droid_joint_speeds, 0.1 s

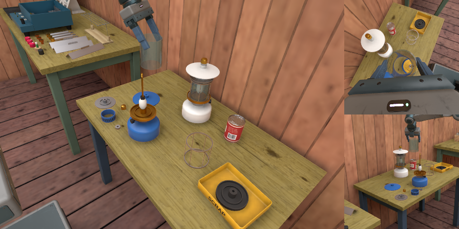R joints -2 33 16 71 -43 75 -90, 687 14 372, 24 -48 -84, -89 -45 1, 77. Torso joints 404. Base. Camera 257 -586 661, 52 58 -63, 77 -64 5

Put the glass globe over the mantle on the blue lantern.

[0.09, -0.39, -0.02, 0.73, 0.03, -0.28, 0.20, 0.34, 0.000, 0.000, 0.000, 0.00]
